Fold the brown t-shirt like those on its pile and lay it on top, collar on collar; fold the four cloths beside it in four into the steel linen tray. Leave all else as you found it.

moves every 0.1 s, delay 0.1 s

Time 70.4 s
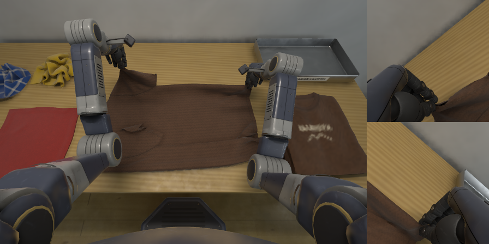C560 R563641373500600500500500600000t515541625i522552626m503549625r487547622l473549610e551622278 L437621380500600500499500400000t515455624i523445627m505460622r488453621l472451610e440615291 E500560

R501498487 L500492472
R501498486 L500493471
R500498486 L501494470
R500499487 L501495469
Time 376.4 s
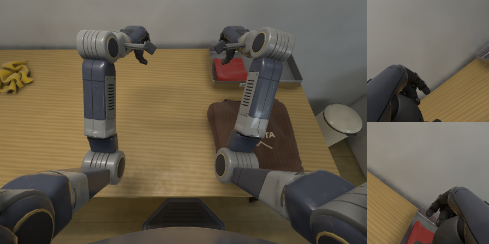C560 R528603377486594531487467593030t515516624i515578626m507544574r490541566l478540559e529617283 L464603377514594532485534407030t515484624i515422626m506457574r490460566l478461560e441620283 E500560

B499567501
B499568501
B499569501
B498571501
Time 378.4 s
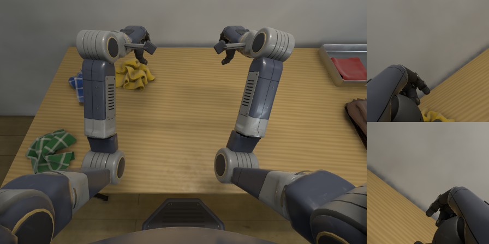C560 R529603377486594531486467593030t515516624i515578626m507544574r490541566l478540559e530617283 L464603377514594532485534407030t515484624i515422626m506457574r490460566l478461560e442620284 E500560

B499547500
B499543500
B499540500
B499536501
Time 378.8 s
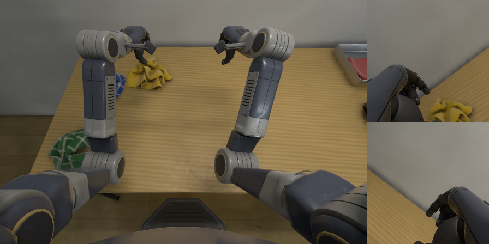C560 R529603377486594531486467593030t515516624i515578626m507544574r490541566l478540559e530617283 L464603377514594532485534407030t515484624i515422626m506457574r490460566l478461560e442620284 E500560

B499531501
B500526501
B500522500
B500518500
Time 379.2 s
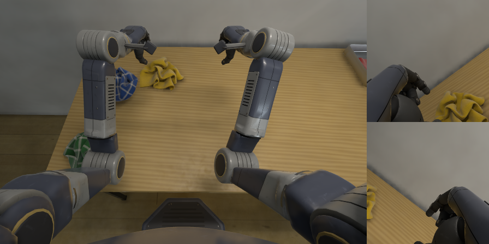C560 R529603377486594531486467593030t515516624i515578626m507544574r490541566l478540559e530617283 L464603377514594532485534407030t515484624i515422626m506457574r490460566l478461560e442620284 E500560

B499514500
B500509500
B500504500
hold
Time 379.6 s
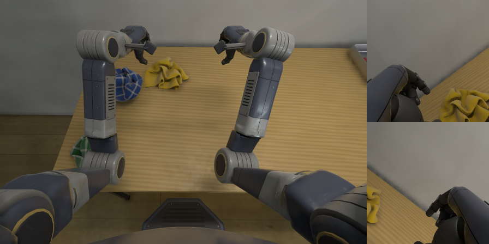C560 R529603377486594531486467593030t515516624i515578626m507544574r490541566l478540559e530617283 L464603377515594532485534407030t515484624i515422626m506457574r490460566l478461560e443620284 E500560

hold
hold
hold
hold
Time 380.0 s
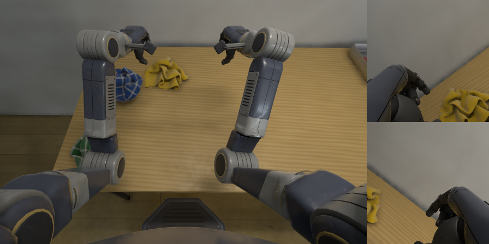C560 R529603377486594531487467593030t515516624i515578626m507544574r490541566l478540559e529617283 L464603377514594532485534407030t515484624i515422626m506457574r490460566l478461560e442620284 E500560

R501500498500499501500t500505500i500495500 L499504502499500500500t500496500i500506499
R504502497499498501500 L499510507498499501500
R508504496498498502500t500501500i500499500 L498517511496498502500t500496500i499506499
R509505494497497503500t501508499i501491499m500500499r500500499l501500500 L497521514495498502500t500496500i499504500
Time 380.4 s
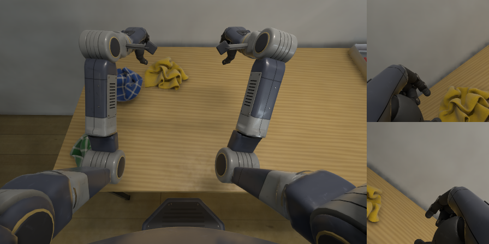C560 R530604376484594530485468594024t515520624i515574626m507544574r490541566l478540559e530618283 L463608380513595529486530406024t515481624i515427625m506457574r490460566l478461560e442619285 E500560

R511506491497496503500t500501500i500499500m500500501r500499500 L496525516494497502500
R513507489497496503500t500506499i500492499m500499500r500500499 L495528517494497502500t500496500i500503500
R513507488497495504500t499498500i499503500r500500501l500499501 L495529517494497503500t501500500i500501500
R514508487497495504500 L494529516494497503500t500492498i501509498m500500499r500500499l501500499
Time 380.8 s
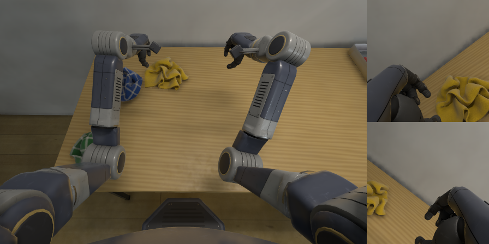C560 R535608372477594524480471594017t515524624i515568625m507543574r490540566l479539559e533618283 L461620388508598520489521403019t515477624i515430625m506457574r490460566l478461560e442617288 E500560

R515509486496495504500 L495529514493497503500t500498500i500501500m501500500r500500501l501500500
R515510485496496504500m499500501 L495528514493497502500t500493499i501507499m500500499r500500499l500500499
R515510484497496504500r500500499 L494529513494497502500t500502501i500497501m500500501r500500501l500500501
R515510483497495503500 L493529512494497503500t500495499i500506499m500500499r500500499l500500499
